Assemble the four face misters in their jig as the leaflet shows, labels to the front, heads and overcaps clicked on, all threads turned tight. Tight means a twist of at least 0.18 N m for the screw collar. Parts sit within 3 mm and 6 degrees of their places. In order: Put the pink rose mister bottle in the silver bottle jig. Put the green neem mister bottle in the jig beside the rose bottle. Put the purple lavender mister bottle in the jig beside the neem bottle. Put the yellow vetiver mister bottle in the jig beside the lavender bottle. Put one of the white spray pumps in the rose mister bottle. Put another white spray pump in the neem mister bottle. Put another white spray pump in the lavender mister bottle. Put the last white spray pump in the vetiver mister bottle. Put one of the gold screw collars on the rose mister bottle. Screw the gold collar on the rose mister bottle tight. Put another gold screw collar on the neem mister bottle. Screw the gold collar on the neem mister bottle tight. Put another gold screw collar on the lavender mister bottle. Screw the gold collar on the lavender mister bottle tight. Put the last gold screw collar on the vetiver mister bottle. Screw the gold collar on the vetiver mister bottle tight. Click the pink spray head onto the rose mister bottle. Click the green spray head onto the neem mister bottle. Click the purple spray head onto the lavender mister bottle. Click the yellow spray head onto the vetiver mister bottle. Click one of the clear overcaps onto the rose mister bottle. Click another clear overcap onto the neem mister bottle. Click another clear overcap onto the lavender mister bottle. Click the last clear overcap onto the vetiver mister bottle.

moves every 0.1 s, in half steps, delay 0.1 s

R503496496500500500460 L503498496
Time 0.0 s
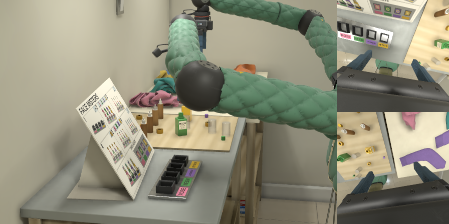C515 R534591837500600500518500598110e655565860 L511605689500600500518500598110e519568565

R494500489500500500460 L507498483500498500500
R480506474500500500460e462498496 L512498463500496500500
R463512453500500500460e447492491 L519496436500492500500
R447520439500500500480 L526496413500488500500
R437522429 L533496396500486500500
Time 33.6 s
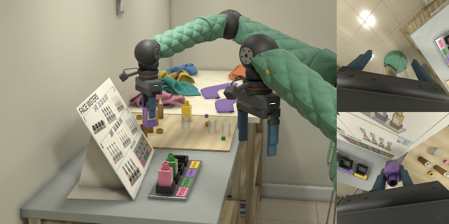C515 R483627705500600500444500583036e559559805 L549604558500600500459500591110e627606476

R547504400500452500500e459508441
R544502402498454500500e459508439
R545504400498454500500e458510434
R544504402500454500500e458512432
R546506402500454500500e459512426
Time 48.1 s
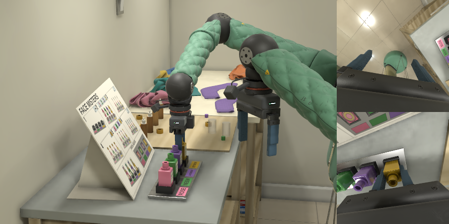C515 R507649677500600500520500598036e550562791 L549604558500600500459500591110e626606476

hold
R502498500500500500516
hold
hold
R502498502
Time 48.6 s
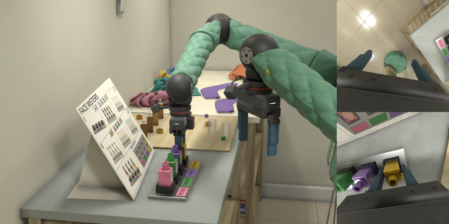C515 R507650677500600500520500598052e550562791 L549604558500600500459500591110e626606476

R502484502
R502460502
R502428502
R504404503e515460496
R497404516e519460505
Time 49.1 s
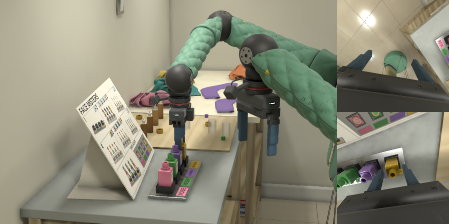C515 R507637677500600500520500598052e553556792 L549604558500600500459500591110e626606476

R483426542e521480522
R466458569500500500480e522502538
R457478590e523514546
R456492594e523516546
R456498596
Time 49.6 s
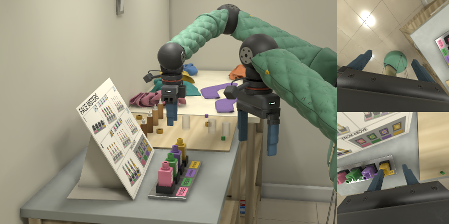C515 R499627694500600500520500598052e561555804 L549604558500600500459500591110e626606476

R456498594
R456498594
R456498594e519518533
R456498596e519516531
R454498598e516520529
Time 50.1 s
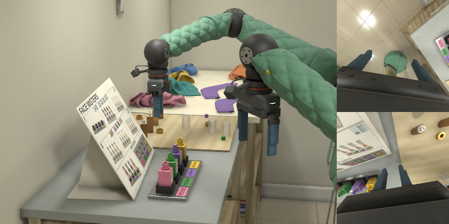C515 R487627719500600500520500598032e568559816 L549604558500600500459500591110e627606476

R454500596e512520524
R459504589
R465510579
R472516562
R481520540
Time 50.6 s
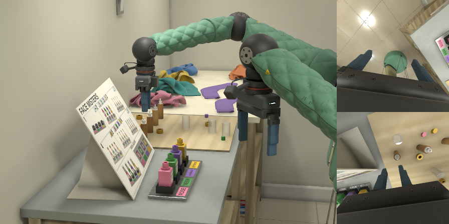C515 R476629740500600500520500598032e572565823 L549604558500600500459500591110e627606476

R493518519
R501510508
hold
hold
R502496500
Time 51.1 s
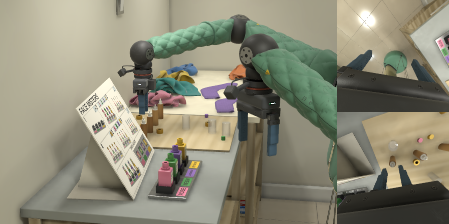C515 R475632742500600500520500598032e573566824 L549604558500600500459500591110e627606476

hold
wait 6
R502510502
R502524502e487510492
R502534500
R502534500
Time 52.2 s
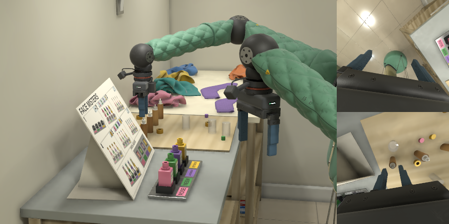C515 R475637742500600500520500598032e572567823 L549604558500600500459500591110e627606476

R502528502
R502518502
hold
R504500501
R502498502500500500468
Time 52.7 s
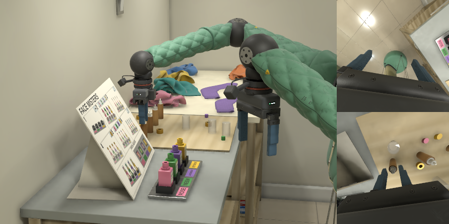C515 R475641742500600500520500598032e571570824 L549604558500600500459500591110e627606476

R502498502
hold
hold
hold
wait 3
R502470500
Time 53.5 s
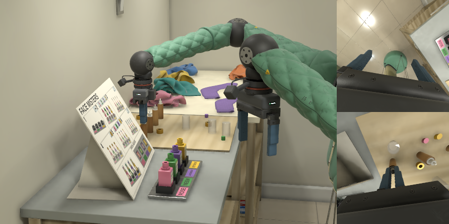C515 R475641742500600500520500598011e571570824 L549604558500600500459500591110e627606476

R502442500e498480489
R504410503e502462486
R505398497e501458482
R509408469e488464472
R512438439e474474461
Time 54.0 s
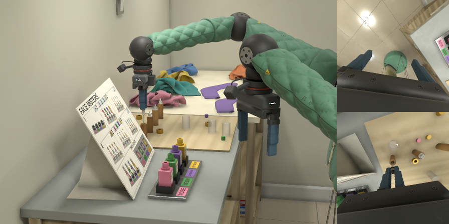C515 R475623741500600500520500598011e573561821 L549604558500600500459500591110e627606476

R516464413e464478449
R520480400e459482443
R523490394e457486440
R523490394e455488438
R522492392e454488434
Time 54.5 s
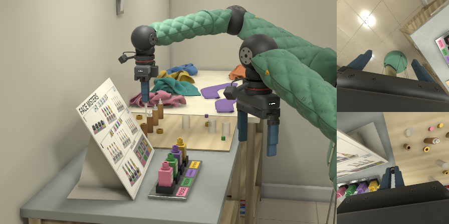C515 R479616717500600501520499598011e564555809 L549604558500600500459500591110e627606476

R521492396e456490432
R523492394e457490428
R523492396e459492426
R521490394e458490420
R521492396e461492419
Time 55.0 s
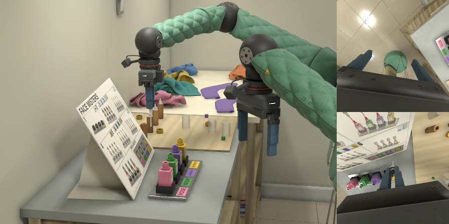C515 R484615689500600501520499598011e555550791 L549604558500600500459500591110e627606476

R521492394e461494415
R523492394e464496413
R523490394e466496411
R521490396e468496410
R521492396e471498406
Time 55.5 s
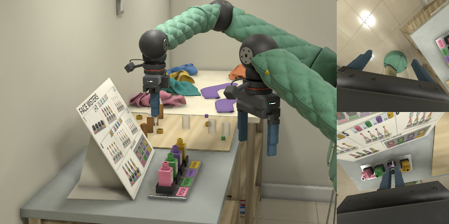C515 R489613661500600501520499598011e547547770 L549604558500600500459500591110e626606476

R523492394e473500402
R523492396e475504403
R521494398e478504401
R520500404e481508406
R517508422e485512419
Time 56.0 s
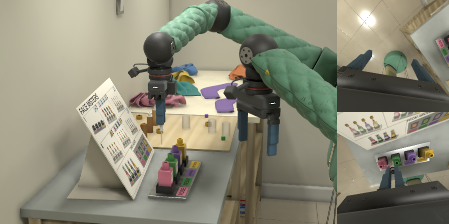C515 R494612633500600501520499598011e542545748 L549604558500600500459500591110e626605476

R513516445
R509520469
R506512489
R504502499
hold
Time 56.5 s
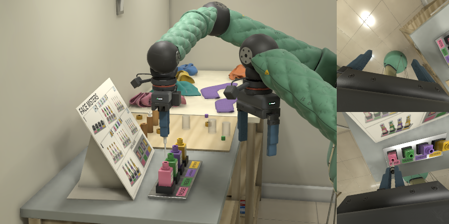C515 R496616622500600500520500598011e541547740 L549604558500600500459500591110e626606476

hold
hold
hold
hold
hold
hold
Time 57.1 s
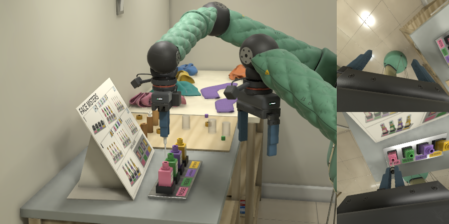C515 R496616622500600500520500598011e541547740 L549604558500600500459500591110e626606476

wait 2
R502504502
R502512502
R502524502
R502532502
R502546502e486528488
